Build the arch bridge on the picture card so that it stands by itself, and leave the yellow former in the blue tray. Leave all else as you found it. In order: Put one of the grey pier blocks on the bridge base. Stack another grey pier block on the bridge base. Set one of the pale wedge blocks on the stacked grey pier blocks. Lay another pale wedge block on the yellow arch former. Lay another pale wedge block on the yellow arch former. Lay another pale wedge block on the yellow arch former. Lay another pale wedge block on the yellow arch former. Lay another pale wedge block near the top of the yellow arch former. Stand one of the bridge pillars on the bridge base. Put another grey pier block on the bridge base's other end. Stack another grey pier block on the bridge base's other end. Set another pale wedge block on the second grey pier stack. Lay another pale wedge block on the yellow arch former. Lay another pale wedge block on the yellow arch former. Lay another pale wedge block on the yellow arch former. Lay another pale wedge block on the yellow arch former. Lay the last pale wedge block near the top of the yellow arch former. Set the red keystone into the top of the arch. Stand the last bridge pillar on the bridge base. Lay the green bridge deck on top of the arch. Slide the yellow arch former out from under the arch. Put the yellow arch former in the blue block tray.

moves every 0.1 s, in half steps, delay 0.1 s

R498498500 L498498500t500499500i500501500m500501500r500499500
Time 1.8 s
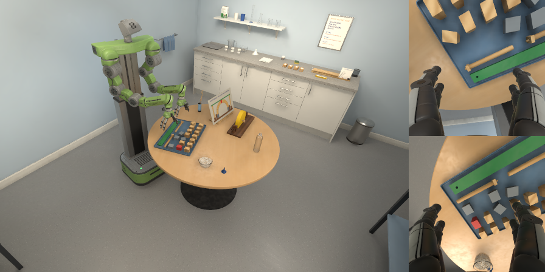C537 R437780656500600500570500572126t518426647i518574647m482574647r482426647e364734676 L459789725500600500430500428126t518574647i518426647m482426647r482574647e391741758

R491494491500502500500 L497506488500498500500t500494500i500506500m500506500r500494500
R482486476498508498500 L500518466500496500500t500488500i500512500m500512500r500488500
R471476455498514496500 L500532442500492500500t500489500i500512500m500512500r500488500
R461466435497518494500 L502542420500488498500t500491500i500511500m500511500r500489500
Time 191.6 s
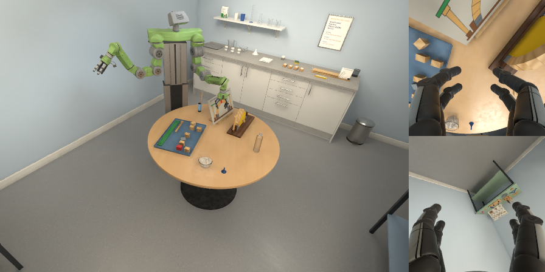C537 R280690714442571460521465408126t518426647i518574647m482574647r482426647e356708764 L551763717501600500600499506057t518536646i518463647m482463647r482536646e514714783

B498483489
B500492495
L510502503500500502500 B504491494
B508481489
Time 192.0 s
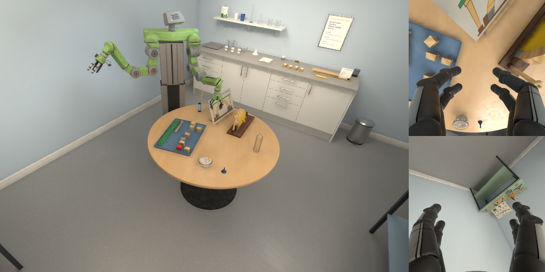C537 R270690718441571462518465408126t518426647i518574647m482574647r482426647e346708765 L541763712501600500600499503057t518536646i518463647m482463647r482536646e504714778

L496498498 B513469482
B517458476
B519450471
B520446469
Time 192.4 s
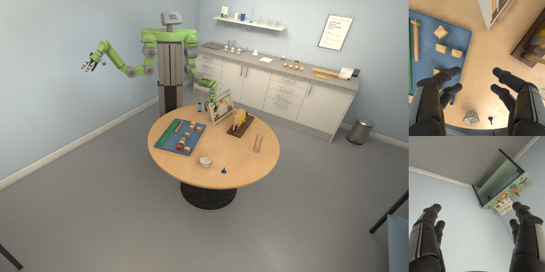C537 R254689719438571465513465407126t518426647i518574647m482574647r482426647e332708762 L524764697500600499600500497057t518536646i518463647m482463647r482536646e491714767

B521446468
B520449470
B518455473
B515463478
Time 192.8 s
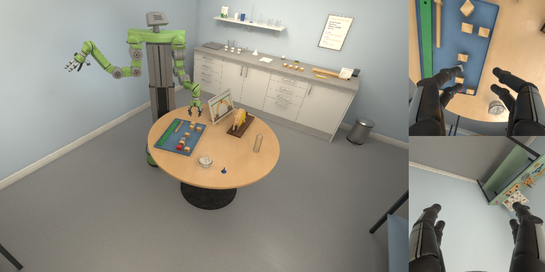C537 R222691721436571471504466406126t518426647i518574647m482574647r482426647e307708758 L490763676501600500599499488057t518536646i518463647m482463647r482536646e465714749

B511473483
B506484490
hold
hold
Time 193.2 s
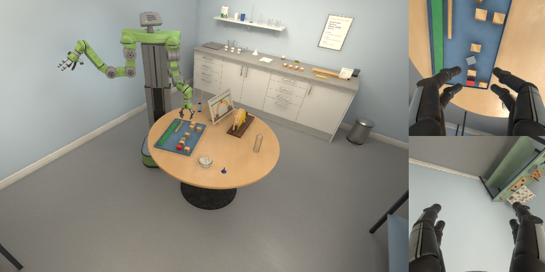C537 R209691724435571474500466406126t518426647i518574647m482574647r482426647e293708758 L475763667501600500599499484057t518536646i518463647m482463647r482536646e451714740

hold
hold
hold
hold
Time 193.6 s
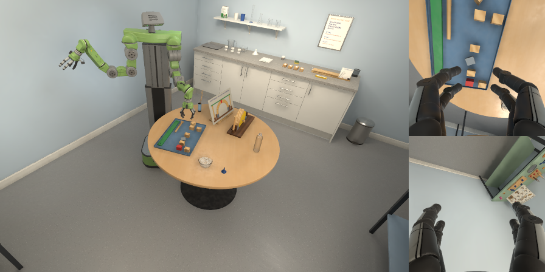C537 R212689725434571474500465406126t518426647i518574647m482574647r482426647e293708758 L477764668500600499599500484057t518536646i518463647m482463647r482536646e450714740

hold
hold
hold
hold
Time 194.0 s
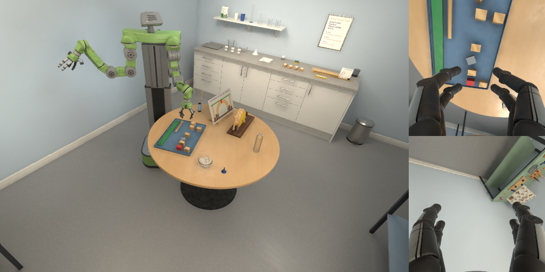C537 R210690724435571474500466406126t518426647i518574647m482574647r482426647e293708757 L475763668500600500599499484057t518536646i518463647m482463647r482536646e450714740

L500518500500496500500
L494540497500492500500
L489562493500488500500
L485578492500486500500
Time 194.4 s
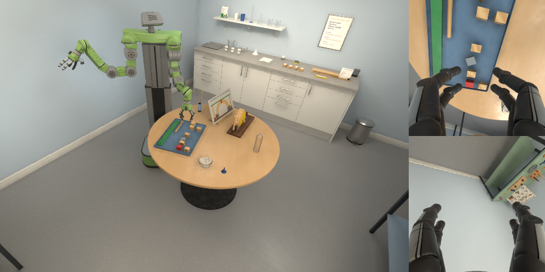C537 R211690725435571474500466406126t518426647i518574647m482574647r482426647e293708757 L475769667500600500599500488057t518536646i518463647m482463647r482536646e450716740

L483590492500484500500
L483598492498482500500
L485600490498482500500
L485598492498482500500
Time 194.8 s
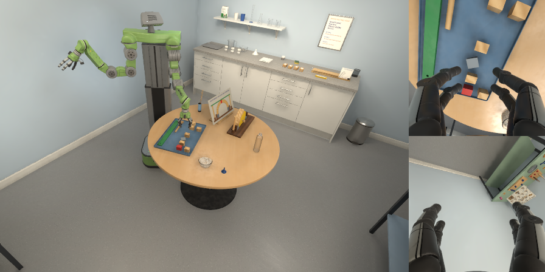C537 R211690724435571474500466406126t518426647i518574647m482574647r482426647e293708757 L471789665500600501600500500057t518536646i518463647m482463647r482536646e449722738

L485590492498482500500
L485582492498484500500
L488564495498488500500
L492544497498492500500
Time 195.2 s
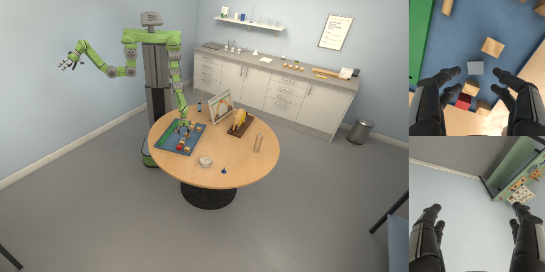C537 R211690724435571474500466406126t518426647i518574647m482574647r482426647e293708757 L468807663500600501599500512057t518536646i518463647m482463647r482536646e449727735

L496522500
L500506502498498500500
hold
hold
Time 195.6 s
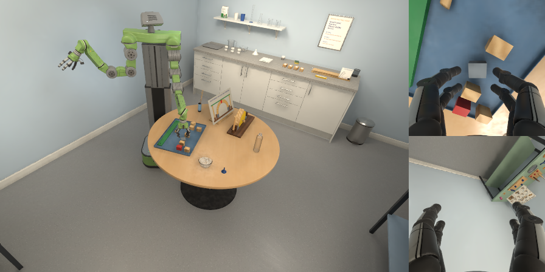C537 R211690724435571474500466406126t518426647i518574647m482574647r482426647e293708757 L467812662500600501599500515057t518536646i518463647m482463647r482536646e448728734

L502514500498498500500
L502530500
L504536502500498502500
L504534502
